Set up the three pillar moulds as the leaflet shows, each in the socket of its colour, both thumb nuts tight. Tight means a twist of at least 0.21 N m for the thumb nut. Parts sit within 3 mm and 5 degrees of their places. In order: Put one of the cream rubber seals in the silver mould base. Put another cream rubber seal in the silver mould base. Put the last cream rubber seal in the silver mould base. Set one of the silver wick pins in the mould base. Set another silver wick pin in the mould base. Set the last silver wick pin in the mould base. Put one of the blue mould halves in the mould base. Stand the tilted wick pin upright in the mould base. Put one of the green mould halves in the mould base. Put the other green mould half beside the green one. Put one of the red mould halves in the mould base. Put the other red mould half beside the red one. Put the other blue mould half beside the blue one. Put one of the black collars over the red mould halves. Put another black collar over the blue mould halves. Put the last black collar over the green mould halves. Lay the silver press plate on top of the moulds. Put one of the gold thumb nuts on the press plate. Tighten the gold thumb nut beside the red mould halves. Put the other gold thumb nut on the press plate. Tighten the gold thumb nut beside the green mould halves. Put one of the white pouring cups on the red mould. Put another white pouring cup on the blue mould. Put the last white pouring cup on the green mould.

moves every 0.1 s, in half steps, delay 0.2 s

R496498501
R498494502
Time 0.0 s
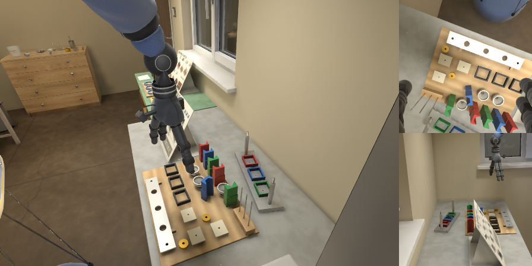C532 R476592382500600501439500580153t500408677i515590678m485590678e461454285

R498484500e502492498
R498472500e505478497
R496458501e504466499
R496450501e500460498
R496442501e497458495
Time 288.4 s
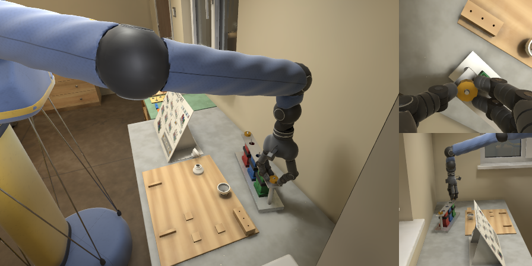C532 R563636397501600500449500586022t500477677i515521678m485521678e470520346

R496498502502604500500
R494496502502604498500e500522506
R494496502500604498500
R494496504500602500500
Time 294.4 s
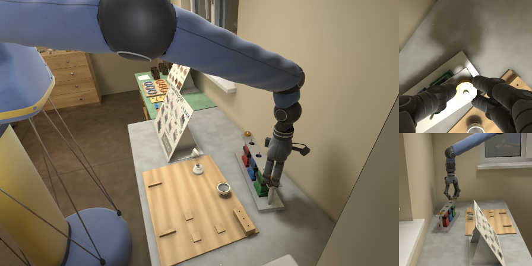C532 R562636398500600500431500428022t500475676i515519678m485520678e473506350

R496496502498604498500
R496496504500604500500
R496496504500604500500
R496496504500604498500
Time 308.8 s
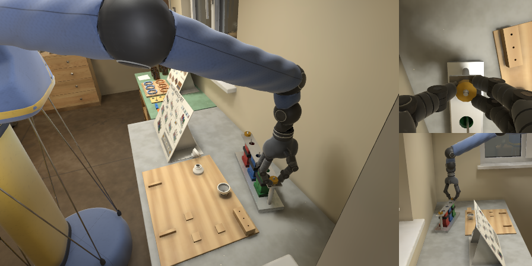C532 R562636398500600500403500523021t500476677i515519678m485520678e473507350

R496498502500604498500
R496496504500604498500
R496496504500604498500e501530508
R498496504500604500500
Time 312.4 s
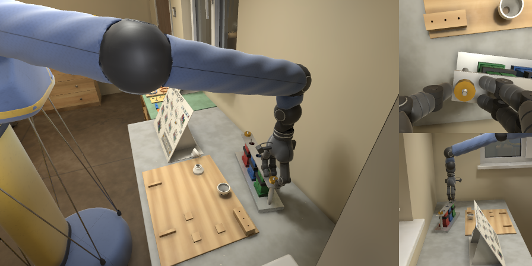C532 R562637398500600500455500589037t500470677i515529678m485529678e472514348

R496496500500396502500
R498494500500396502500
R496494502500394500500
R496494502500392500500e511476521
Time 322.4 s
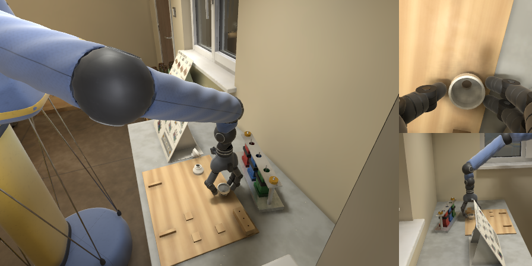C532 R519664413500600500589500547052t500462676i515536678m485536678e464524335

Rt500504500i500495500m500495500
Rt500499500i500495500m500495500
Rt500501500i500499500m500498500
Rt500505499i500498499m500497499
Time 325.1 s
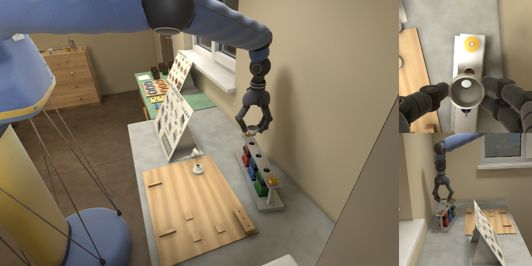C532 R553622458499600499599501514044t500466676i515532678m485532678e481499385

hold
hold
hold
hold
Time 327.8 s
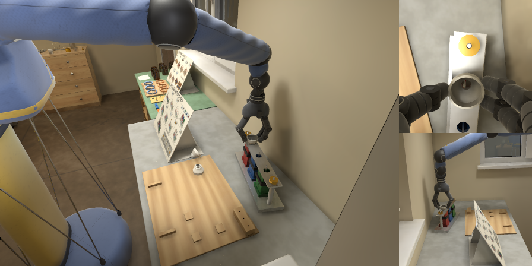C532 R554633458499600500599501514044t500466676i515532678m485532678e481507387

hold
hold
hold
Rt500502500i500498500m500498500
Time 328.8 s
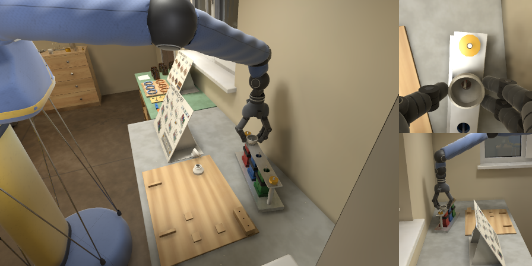C532 R554634458499600500599501514050t500462677i515535678m485535678e481507387

hold
hold
hold
R498488502
R496476502
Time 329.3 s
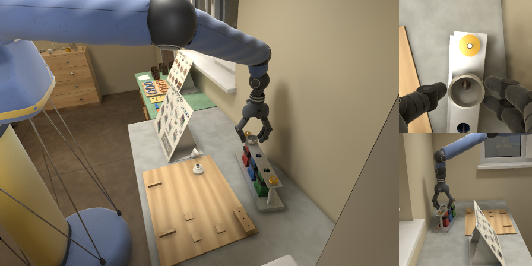C532 R554634458499600500599501514055t500461677i515538678m485538678e481507387

R488458499506500502500t500497500i500503500m500502500e499478482
R472444494512498505500e495474448
R455440487522496507500e486478411
R433456484533494510500e476494377
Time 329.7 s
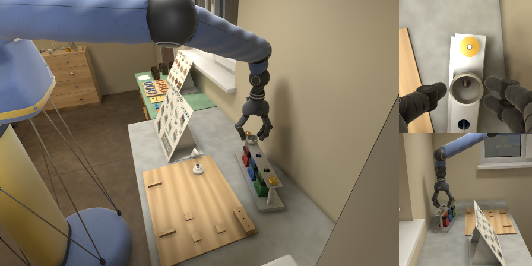C532 R552627458498600504599501514058t500459677i515540678m485540678e481502380

R425464481541494509500e465506360
R412494480545494509500e452536351
R412506480549496509500
R404530478549496509500
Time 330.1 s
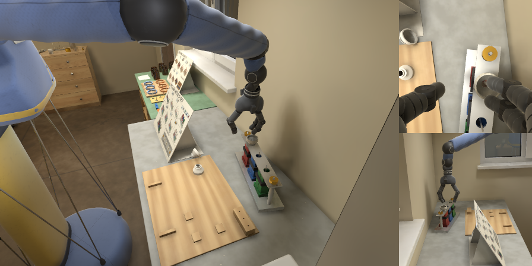C532 R537620455493595529598501519060t500458677i515540678m485540678e474502352

R403540480550498505500
R396552479552500501500e411580365
R396560477552504497500e408576378
R404558478548506493500
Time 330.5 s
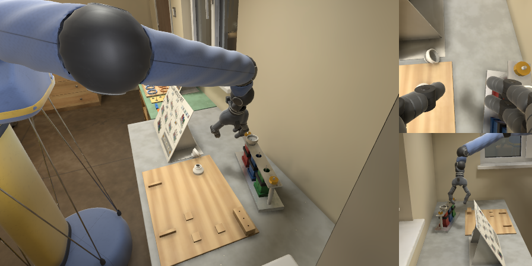C532 R521626452489583555598499521060t500458677i515540678m485540678e459516324

R411562480544506493500
R415570481542506491500
R425572485536506492500
R445568488526504492500e465550480
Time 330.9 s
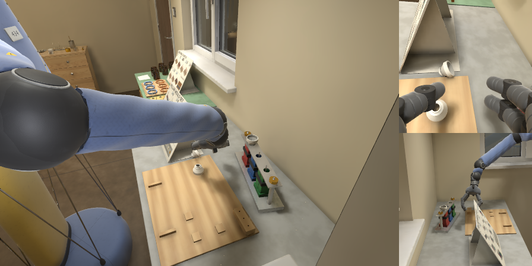C532 R502639448494563578598489517060t500458677i515540678m485540678e443529306

R468556494516502495500
R486540499
R492526501
R496510500
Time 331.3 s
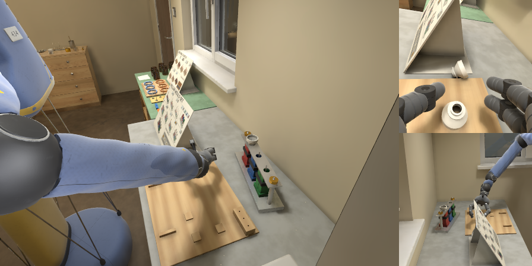C532 R493653446498550586598482512060t500458677i515540678m485540678e438537304

hold
R498498500
hold
hold
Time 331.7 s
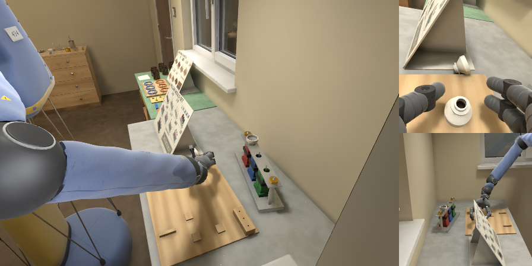C532 R493654446499550587598482512060t500458677i515540678m485540678e438538305

hold
hold
hold
R500496502
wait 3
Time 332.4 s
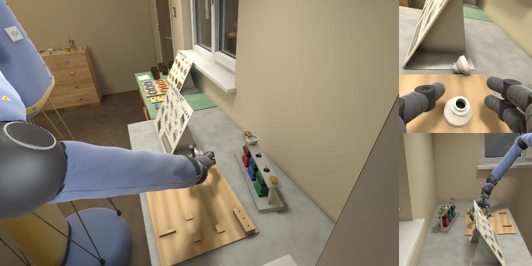C532 R493654446499550587598482512060t500458677i515540678m485540678e438538305

R496506500
R496516502
R496526502
R498530504
R496534502
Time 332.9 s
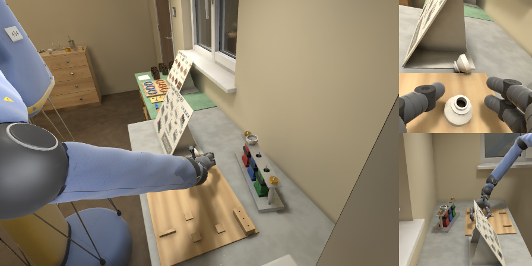C532 R493658446498550587598482512060t500458677i515540678m485540678e439540306

R496534502
R496528502
R496524502e505516514
R496516502e507508512
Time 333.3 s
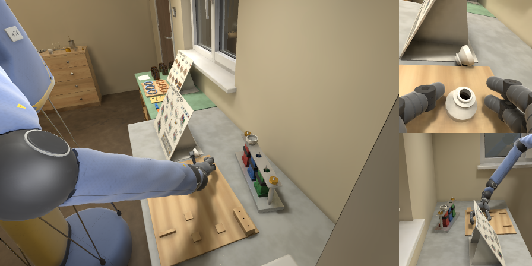C532 R493664447498550587598482512060t500458677i515540678m485540678e439545309

R498508502
R498504500
hold
hold
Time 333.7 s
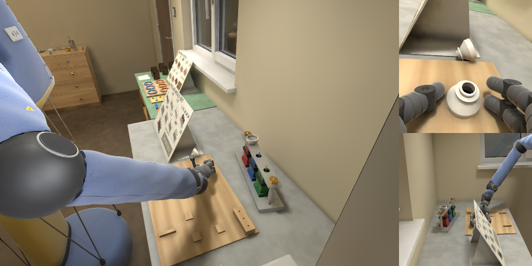C532 R493667447498550587598482512060t500458677i515540678m485540678e440546310

Rt500504500i500496500m500495500
Rt500505500i500495500m500494500
Ri500495500m500494500
Rt500505500i500495500m500495500
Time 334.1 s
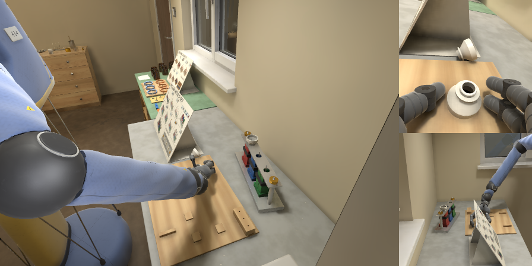C532 R492667447498550587598483512055t500460677i515538678m485537678e440546310

Rt500505500i500495500
Rt500501500i500499500m500498499
Rt500503499i500498499m500495499
Rt500506499i500496499m500493499
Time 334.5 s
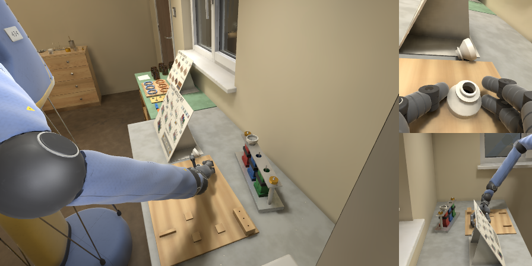C532 R493667447499550587598482512047t500465676i515533678m485535678e440546310

Rm500493499
R496500498
R496490498496500502500i500498500m500492499
R498478494492500507500t500504499i500498500
R501466490481496513500
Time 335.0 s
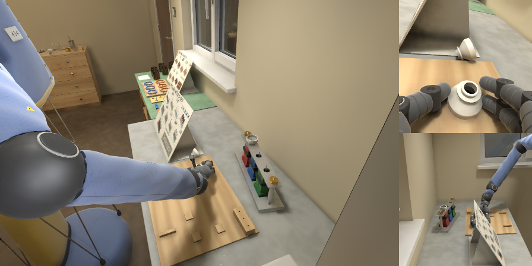C532 R493667447499550587598482512043t500467676i515529677m485535678e440545310

R505462486467494520500t500503499
R511466481455492521500i500501501m500494499
R511474477449490521500t500502500m500495499
R510480475441488520500t500502500i500502500e575440573
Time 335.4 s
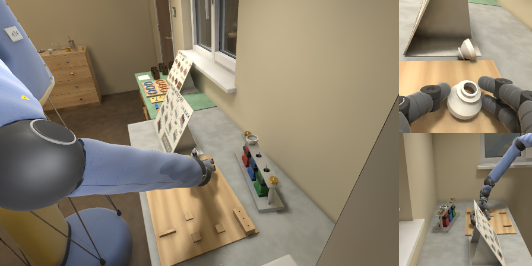C532 R493662444491563578599494516042t500466676i515527677m485533679e445536311

R510484473433488516500e584438595
R510484473424488509500t500502500i500502500m500496499e594438622
R508486471418488499500e591444638
R510486473415486489500t500503499i500501500e586460657
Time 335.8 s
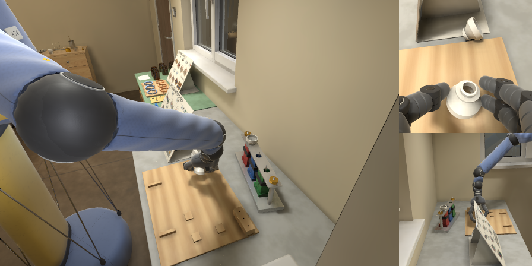C532 R495660437478586546597514520044t500465677i515529678m485533679e460524327

R508492473418486479500i500499500
R506498476424488475500i500499500
R503506480436490474500t500504499m500495499
R503510488450490477500i500499500
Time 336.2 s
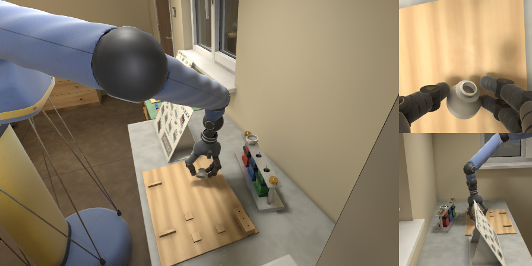C532 R497659430486599493597515519044t500466677i515530678m485533678e474518355

R499516492469492486500
R498518496484496493500
R498518496492498497500
R498514500e504508524
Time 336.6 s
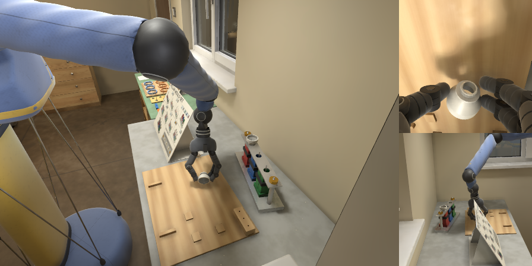C532 R499662427499594465598509520043t500466676i515529678m485533678e478520372

R498508502e501508512
R498502504t500503499e501506508
R496500500
hold
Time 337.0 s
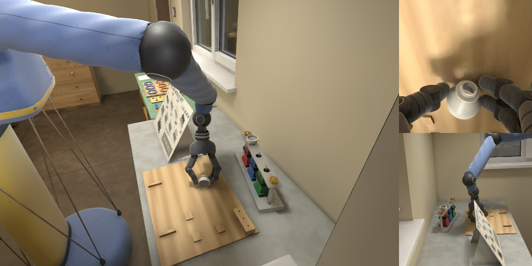C532 R499665427500593463597508521043t500466676i515529678m485533678e478521375

hold
Rt500504500
Rt500504499m500494499
hold
Rt500503499m500496499
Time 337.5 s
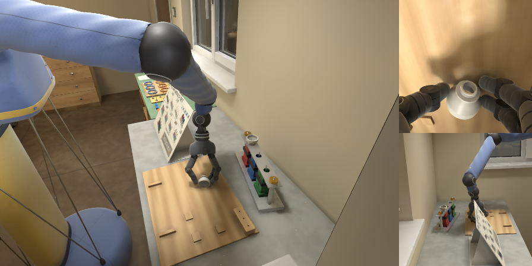C532 R498666427500593463597508521043t500466677i515529678m485533678e478521375

Rt500501500m500499500
Rt500499500i500501500m500501500
Rt500498500i500503500m500502500
Rt500496500i500504500m500503500
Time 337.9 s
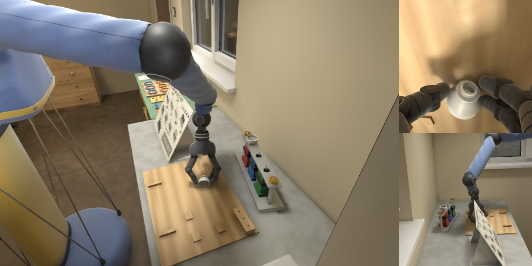C532 R498666427500593463597508521044t500466676i515529678m485534679e478521375

Rt500495500i500505500m500504500
Rt500493500i500510500m500507499
Rt500495500m500505499
Rm500503500
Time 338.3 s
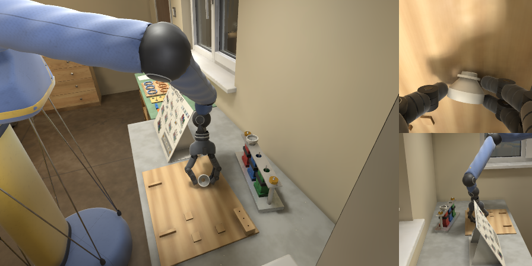C532 R498666426500593463597508521053t500461676i515534678m485538679e478521375

Rm500501500
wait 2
R498494500
R498486500
R498476502502502500500
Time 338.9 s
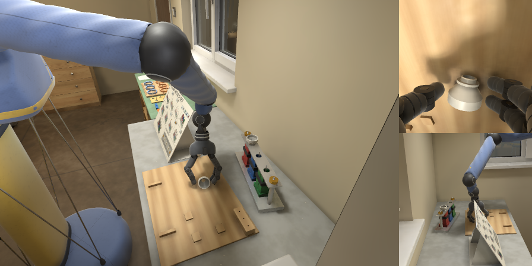C532 R498666426500593463597508521062t500457676i515541678m485542678e478521375

R498466502508504503500t500504500i500498500m500497500
R498462498517508509500t500500501i500500501m500499500
R500466494531512516500t500500501
R499472490544516523500t500499500e466488378
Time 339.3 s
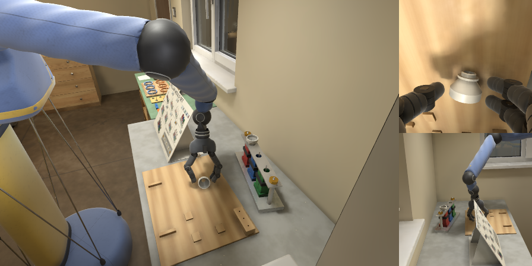C532 R498660427497595468598509518059t500459677i515540678m485540678e477518368

R499478488554520525500e455488365
R499482488562522522500e443502357
R499484488565522516500
R499484488567522512500
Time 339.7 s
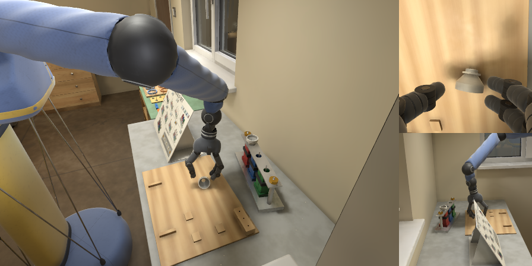C532 R498656426481598497597519512061t500458677i515541679m485540678e469515342

R495486488568520504500
R495488488572520495500
R495488486571520487500
R493490486567518482500e403534400
